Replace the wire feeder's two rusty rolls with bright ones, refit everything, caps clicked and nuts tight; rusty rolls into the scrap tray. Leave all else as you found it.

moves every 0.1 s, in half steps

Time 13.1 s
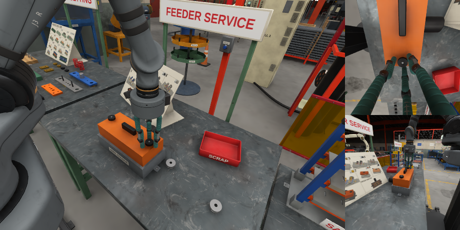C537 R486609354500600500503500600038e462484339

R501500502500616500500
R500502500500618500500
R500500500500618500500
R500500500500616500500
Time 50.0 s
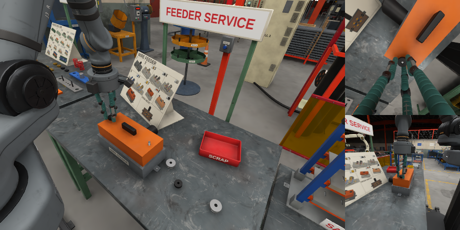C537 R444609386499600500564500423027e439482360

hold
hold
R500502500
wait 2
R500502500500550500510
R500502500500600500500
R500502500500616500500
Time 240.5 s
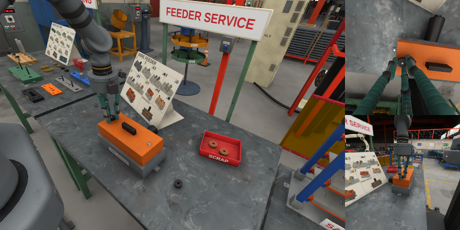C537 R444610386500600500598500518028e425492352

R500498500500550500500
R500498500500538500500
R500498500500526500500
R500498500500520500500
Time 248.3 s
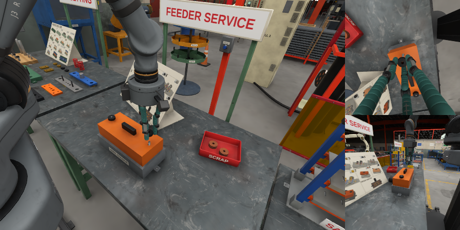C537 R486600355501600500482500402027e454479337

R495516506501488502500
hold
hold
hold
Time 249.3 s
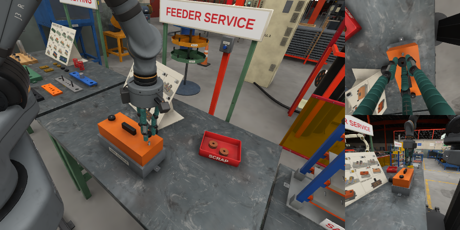C537 R485602356500600500487500401027e455480338

R504506495
R504508492
R505506494
R505506494
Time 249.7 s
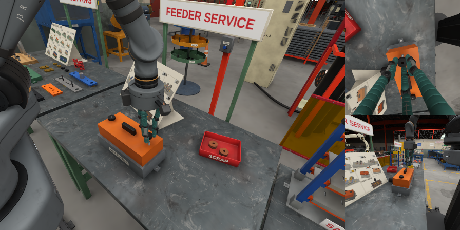C537 R486603355500600500487500401027e456481338

R504508495
R504508495
R502508496
R500510497
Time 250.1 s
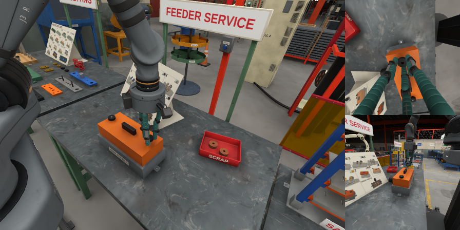C537 R486605354500600500487500401027e458482338

R502510499
R500510500
R500510500
R500512500
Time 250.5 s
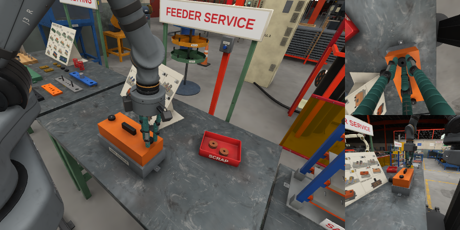C537 R487607354500600500487500401027e459483338

R500510500
R500508500
hold
hold
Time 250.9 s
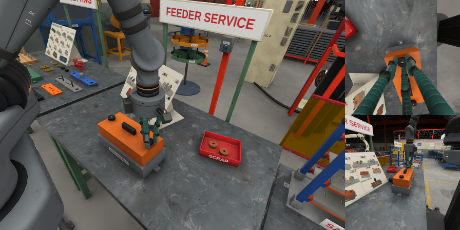C537 R487608354500600500487500401027e460484339

R500502500500548500500
R500502500500594500500
R500502500500610500500
R500502500500612500500e492512499
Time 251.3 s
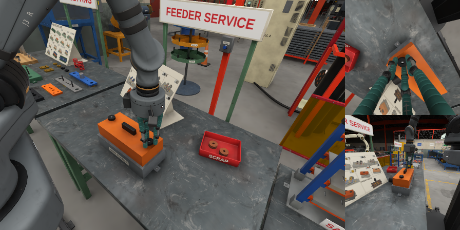C537 R487609354500600500437500423027e459484339

R500502500500614500500
R500502500500614500500
R500502500500612500500
R500502500500612500500
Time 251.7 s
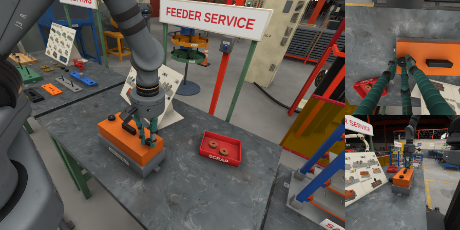C537 R487609354500600500400500497027e458485338

R500502500501612502500
R500502500502612499500
R500502500500612500500
R500502500501612502500e491508494
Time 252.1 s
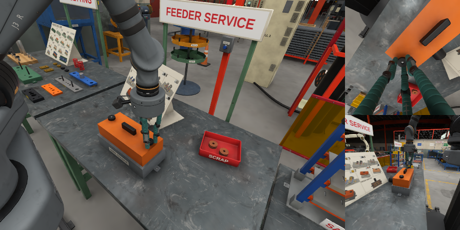C537 R487609354500600499432500573027e457486338

R500502500502612499500
R500502500502612499500
R500502500503612500500
R500502500502612499500
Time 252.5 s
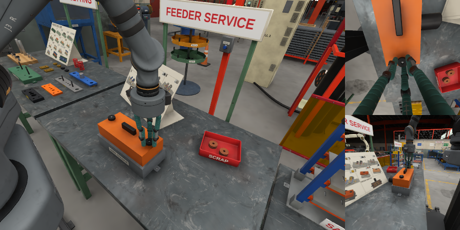C537 R487609354500600499510501599027e455487338

R500502500502612499500
R500502500503612500500
R500502500502612499500
R500502500502612499500
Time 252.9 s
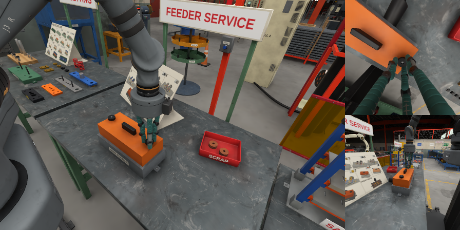C537 R487609354500600499581501558027e455488337

R500502500502614499500
R500502500502612499500
R500502500502612499500
R500502500502612499500
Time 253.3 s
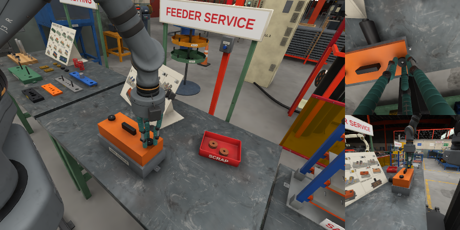C537 R487609354500600500597500477027e455488337

R500502500500612500500
R500502500500604500500
R500502500502566499500
Re494510495
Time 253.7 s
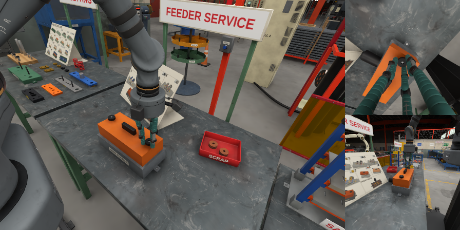C537 R487609354500600500559500419027e454488337

hold
hold
R500502500500450500511e499504498
R500502500500400500500
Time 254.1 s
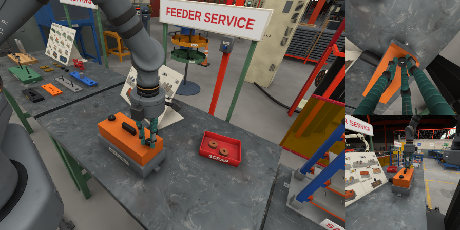C537 R487609354499600500569500428030e454489337

R500500500502382499500
R500500500502382499500
R502500499500382500500
R502500499499382498500
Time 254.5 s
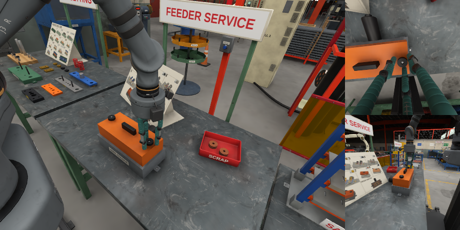C537 R487609354500600500600500509038e455488337

R500500500500382500500e498500501
R500500500500382500500
R500500500500382500500
R500500500500382500500
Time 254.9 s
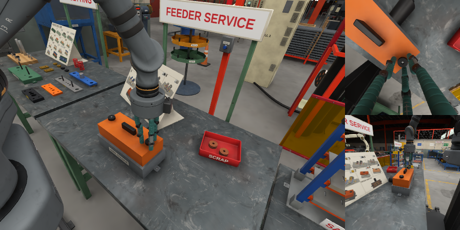C537 R486609354500600500555500584038e455488337

R501500502500382500500
R500500500500382500500
R500500500500384500500
R500500500500384500500
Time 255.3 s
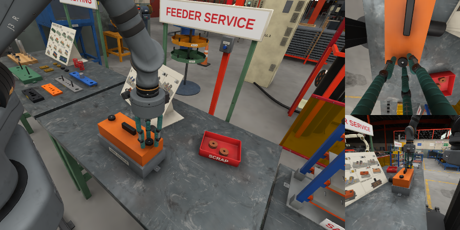C537 R487609354500600500480500598038e457486338

R500500500500382500500e503502500
R500500500499382498500
R497500500499384498500
R500500500498382501500
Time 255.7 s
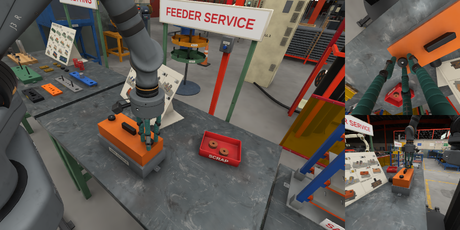C537 R486609354500600500406500535038e457486338

R503500500498382501500
R502502499500382500500
R500500500500382500500
R498500501500382500500e500498500
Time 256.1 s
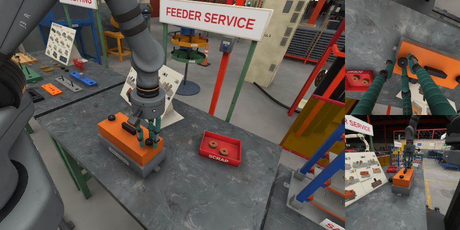C537 R487609354500600500414500449038e459485339

R500500500499382498500
R499500498499400498481
R500500500500482500500
R501500502501570502500
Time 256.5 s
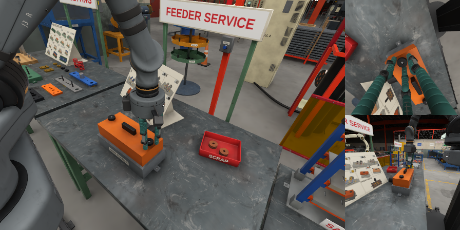C537 R487609354500600500456500410034e459485339

R500500500500610500500
R500500500500618500500
R500500500500620500500
R500500500501620502500
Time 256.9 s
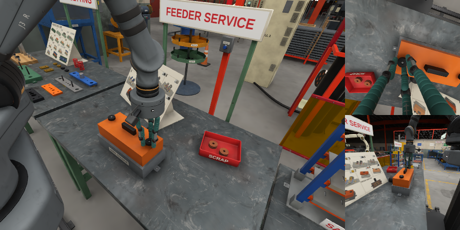C537 R487609354500600500403500475028e458485339

R500500500501618502500e491506494
R500500500500618500500
R500500500502618499500
R500500500502618499500
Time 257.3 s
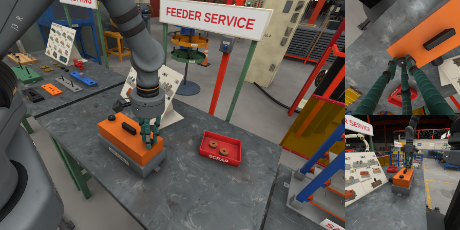C537 R487609354500600499420500561028e457487338

R500500500502618499500
R500500500502618499500
R500500500502618499500
R500500500502618499500
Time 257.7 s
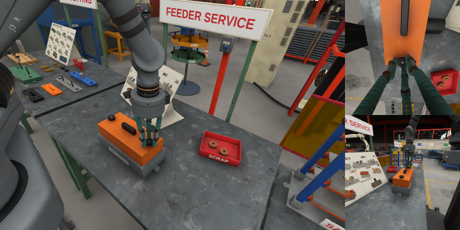C537 R487609354500600499498501600028e456487338

R500500500502616499500
R500500500502618499500e489506496
R500500500502618499500
R500500500502618499500
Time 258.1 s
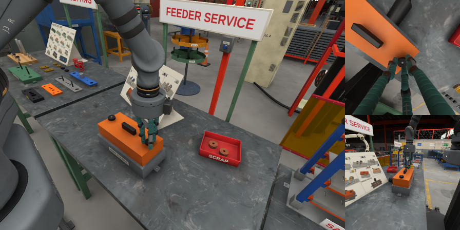C537 R487609354500600500576500564028e455488337

R500500500500618500500
R500500500500618500500
R500500500500618500500
R500500500500618500500
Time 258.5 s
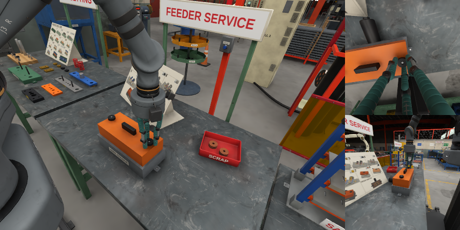C537 R487609354500600500598500480028e455489337

R500500500500618500500
R500500500500610500500
R500500500500568500500
R500500500500524500500e494504495
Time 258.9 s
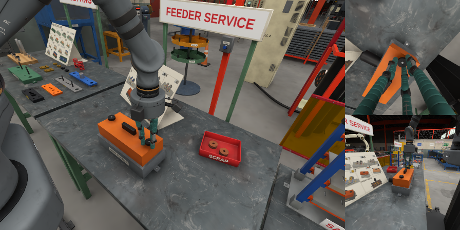C537 R487609354500600500559500419028e454489337

hold
hold
R500500500500450500510
R500500500500400500500
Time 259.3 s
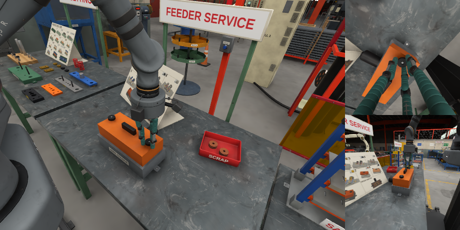C537 R487609354500600500569500428029e454489337

R500500500500382500500
R500500500500382500500
R500500500500382500500e500498500
R500500500500382500500
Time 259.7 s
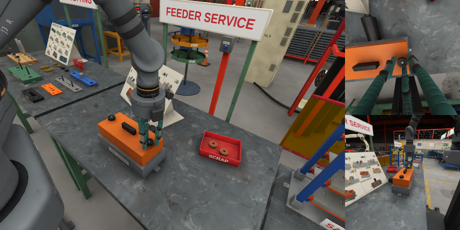C537 R487609354500600500600500509038e455489337

R500500500500382500500
R500500500500382500500
R500500500500382500500
R502500499500384500500
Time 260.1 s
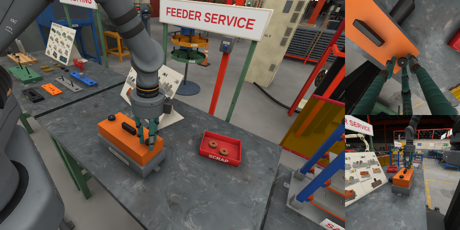C537 R487609354500600500555500584038e456488337

R500500500500384500500e500500500
R500500500500382500500
R499500498500382500500
R500500500500382500500
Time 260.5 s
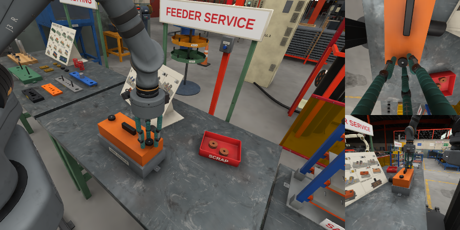C537 R486609354500600500470500595038e456487338

R501500502500382500500
R500500500498382501500
R500500500499382498500
R500500500500382500500e500500500
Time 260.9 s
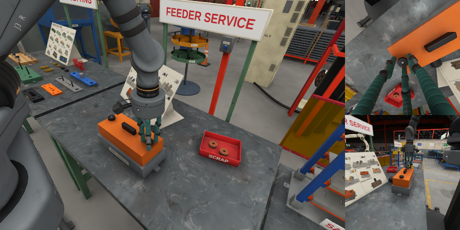C537 R487609354500600500406500535038e458486338

R500500500498384501500
R500500500500384500500
R500500500500382500500
R500500500500382500500
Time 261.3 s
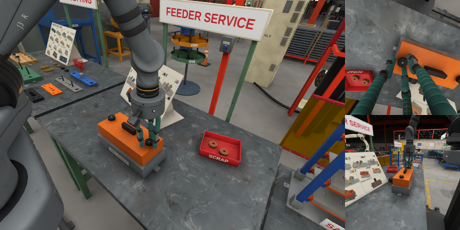C537 R487609354500600500414500449038e459485339

R500500500500382500500
R500500500499398498481
R500500500500482500500
R500500500500570500500
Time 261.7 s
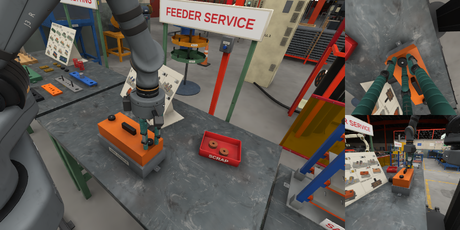C537 R487609354500600500456500410031e460484339

R500500500500612500500e488506497
R500500500500618500500
R500500500500620500500
R500500500501620502500
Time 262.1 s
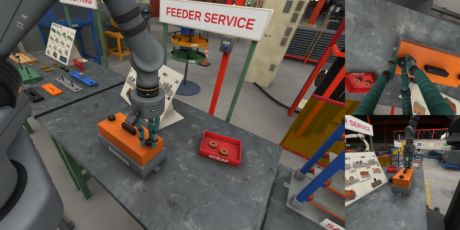C537 R487609354500600499407500464029e458486339

R500500500503618500500
R500500500502616499500
R500500500500618500500
R500500500502618499500e489508496
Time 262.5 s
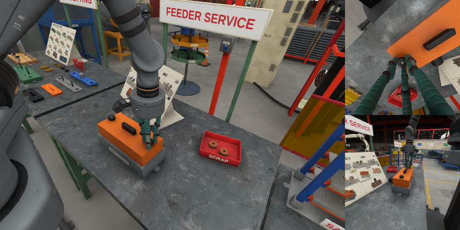C537 R487609354500600499420500560028e458486339

R500500500502618499500
R500500500502618499500
R500500500502618499500
R500500500502618499500
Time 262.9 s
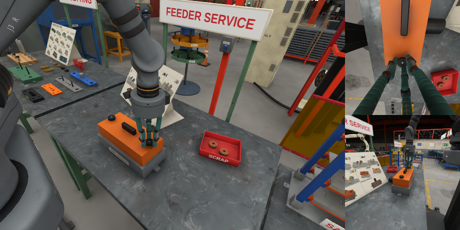C537 R487610354500600500498500600028e456487338

R500500500502618499500
R500500500502616499500
R500500500502618499500e490506497
R500500500502618499500
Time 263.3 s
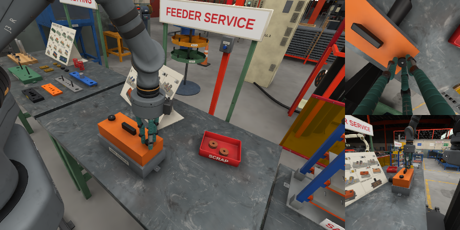C537 R487610354499600500577501564028e455488337

R500500500502618499500
R500500500500618500500
R500500500500618500500
R500500500500618500500
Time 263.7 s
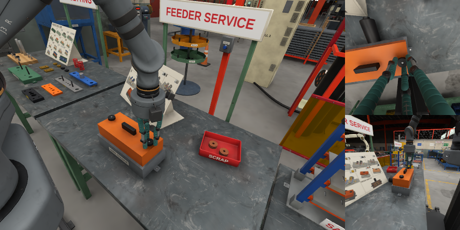C537 R487610354500600500598500481028e455489337

R500500500500618500500e492508493
R500500500500610500500
R500500500500568500500
R500500500500524500500
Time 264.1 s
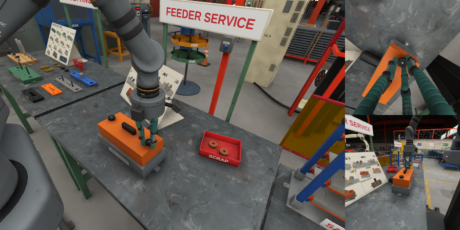C537 R487610354500600500560500420028e454490336

hold
hold
R500500500500450500510
R500500500500400500500
